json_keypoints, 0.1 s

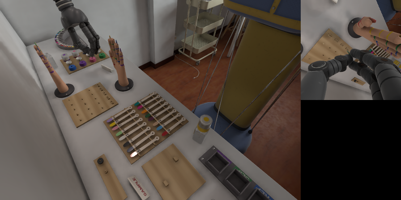R 762 -347 999, -12 36 -93, -72 62 33, 0, tips 0 -7 175, 15 7 177, -15 5 177. Base. Camera 853 332 1365, -32 -58 -75, -85 53 -5
{"arm": {"points": [776.1, -390.5, 1109.5, 769.1, -353.4, 995.2, 754.8, -341.1, 1001.8], "thumb": [0.0, -6.7, 175.3], "index": [15.2, 7.0, 177.3], "middle": [-15.2, 4.8, 176.7]}, "base": [0.0, 0.0, 0.000]}

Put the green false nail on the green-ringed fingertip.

{"arm": {"points": [752.4, -380.0, 1154.6, 743.4, -342.7, 1040.5, 729.2, -330.4, 1047.4], "thumb": [0.0, 1.9, 170.7], "index": [15.2, -0.9, 173.7], "middle": [-15.2, -0.3, 174.7]}}
